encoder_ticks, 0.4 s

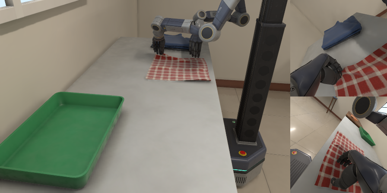R joints -38 -19 13 109 39 -73 -65, 254 -25 46, 0 4 -100, 8 100 4, 53, tips 15 12 124, 21 81 126, 4 81 126, -12 80 122, -28 83 109. L joints -5 31 -22 60 46 -74 -65, 478 -33 40, -6 -1 -100, -11 99 0, 0, tips 15 -45 122, 21 -57 125, 4 -54 123, -13 -53 122, -28 -54 109. Torso joints 660. Base. Camera 341 1494 531, 14 -87 -47, -99 -16 0
1619,1837,2200,3292,2497,1223,1306,53,15,12,124,21,81,126,4,81,126,-12,80,122,-28,83,109,1996,2396,1800,2732,2569,1205,1312,0,15,-45,122,21,-57,125,4,-54,123,-13,-53,122,-28,-54,109,660,0,0,2048

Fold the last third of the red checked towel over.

1612,1848,2197,3277,2471,1219,1311,54,15,12,124,21,81,125,4,81,125,-12,82,122,-28,84,109,1982,2395,1800,2701,2575,1240,1296,0,17,-54,118,21,-49,122,4,-53,123,-13,-53,122,-28,-55,109,660,0,0,2048
